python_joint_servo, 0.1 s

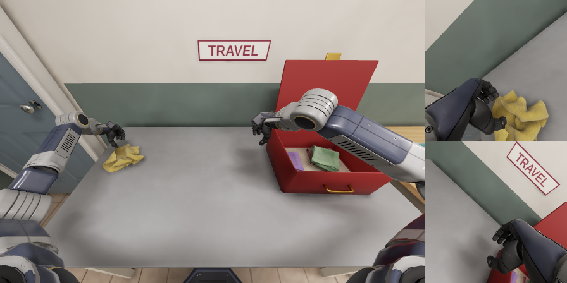R joints 54 93 -71 109 67 -75 46, 521 -173 1063, 13 2 -99, 98 17 14, 36, tips 15 22 124, 21 72 125, 4 73 125, -13 73 121, -28 75 109. L joints 52 75 -63 45 69 -60 -14, 658 481 915, 3 0 -100, -100 -1 -3, 46, tips 15 -16 124, 21 -77 125, 4 -78 125, -12 -77 122, -27 -80 109. Torso joints 538. Base. Head 0 42. Camera 118 1 1406, 74 0 -67, 0 -100 0
right.servo_j([0.943, 1.629, -1.235, 1.901, 1.176, -1.315, 0.807])
right.gripper.move(0.036)
right.move_thumb(0.015, 0.022, 0.124)
right.move_index(0.021, 0.072, 0.125)
right.move_middle(0.004, 0.073, 0.125)
right.move_ring(-0.013, 0.073, 0.121)
right.move_little(-0.028, 0.075, 0.109)
left.servo_j([0.909, 1.310, -1.100, 0.786, 1.211, -1.039, -0.248])
left.gripper.move(0.046)
left.move_thumb(0.015, -0.016, 0.124)
left.move_index(0.021, -0.077, 0.125)
left.move_middle(0.004, -0.078, 0.125)
left.move_ring(-0.012, -0.077, 0.122)
left.move_little(-0.027, -0.080, 0.109)
torso.move(0.538)
base.move(0.000, 0.000, 0.000)
head.move(0.001, 0.733)

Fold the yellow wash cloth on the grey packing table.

right.move_thumb(0.015, 0.021, 0.124)
right.move_index(0.021, 0.073, 0.125)
right.move_little(-0.027, 0.075, 0.109)
left.servo_j([0.925, 1.291, -1.126, 0.854, 1.165, -1.031, -0.191])
